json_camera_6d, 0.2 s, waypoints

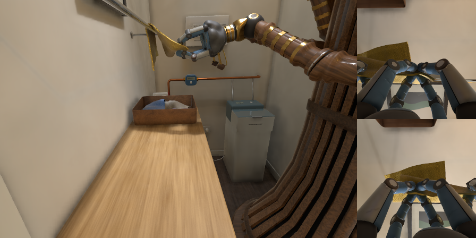R 3 -321 826, -96 26 12, -22 -37 -90, 10, tips 0 -17 177, 14 -2 175, -1 12 174, -11 1 174. L 2 -268 693, -96 26 12, 18 89 -41, 8, tips 0 16 176, 14 3 175, -1 -12 174, -11 -1 173. Base. Camera 1202, -3 -93 -36
{"right": {"position": [0.003, -0.321, 0.826], "rotation": [0.192, 0.891, -0.411, -0.219, -0.370, -0.903], "gripper": 0.010, "thumb": [0.000, -0.017, 0.177], "index": [0.014, -0.002, 0.175], "middle": [-0.001, 0.012, 0.174], "ring": [-0.011, 0.001, 0.174]}, "left": {"position": [0.002, -0.268, 0.693], "rotation": [0.215, 0.375, 0.902, 0.184, 0.891, -0.415], "gripper": 0.008, "thumb": [0.000, 0.016, 0.176], "index": [0.014, 0.003, 0.175], "middle": [-0.001, -0.012, 0.174], "ring": [-0.011, -0.001, 0.173]}, "base": [0.000, 0.000, 0.000]}

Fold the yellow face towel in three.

{"right": {"position": [0.003, -0.309, 0.796], "rotation": [0.195, 0.890, -0.412, -0.217, -0.370, -0.903], "gripper": 0.000, "thumb": [0.000, -0.008, 0.172], "index": [0.004, 0.000, 0.169], "middle": [0.000, 0.004, 0.170], "ring": [-0.003, 0.000, 0.170]}, "left": {"position": [0.001, -0.256, 0.662], "rotation": [0.209, 0.375, 0.903, 0.190, 0.890, -0.414], "gripper": 0.000, "thumb": [0.000, 0.009, 0.172], "index": [0.005, 0.000, 0.169], "middle": [0.000, -0.005, 0.170], "ring": [-0.005, 0.000, 0.169]}, "base": [0.000, 0.000, 0.000]}
